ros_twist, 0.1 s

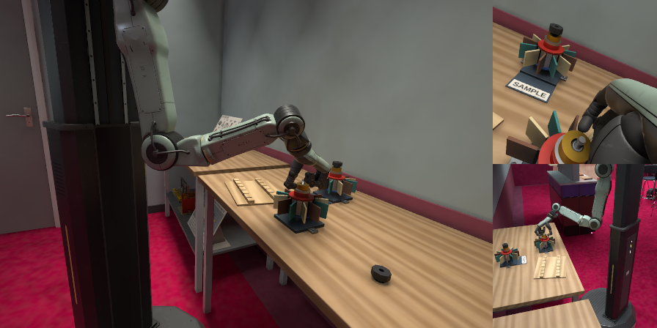R 455 292 120, -18 16 -97, 64 77 1, 31, tips 22 21 130, 22 90 131, 8 52 82, -13 50 74. Base. Camera 623 -440 372, -45 86 -24, 88 47 6

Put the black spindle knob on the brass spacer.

twist: {linear: {x: 0.019, y: -0.017, z: 0.074}, angular: {x: 0.00, y: 0.00, z: 0.00}}
gripper: {position: 0.030}
thumb: {thumb_x: 0.000, thumb_y: 0.000, thumb_z: 0.000}
index: {index_x: 0.000, index_y: 0.000, index_z: 0.000}
middle: {middle_x: 0.000, middle_y: -0.001, middle_z: 0.015}
ring: {ring_x: 0.000, ring_y: 0.000, ring_z: 0.000}
cmd_vel: {linear: {x: 0.000, y: 0.000}, angular: {z: 0.00}}
